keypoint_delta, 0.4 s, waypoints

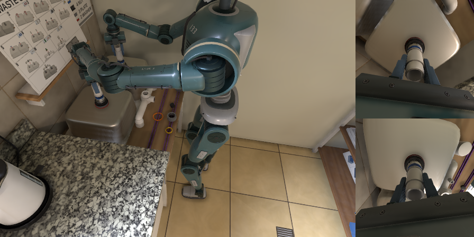R -336 681 1075, 1 100 -1, 98 -1 21, 36. L -389 680 761, 1 100 1, 39 1 -92, 36. Base. Camera 927, 2 77 64, 100 -2 0

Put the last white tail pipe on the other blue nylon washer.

R501516500513500503487500497 L500517500496500509504500491 B500500500
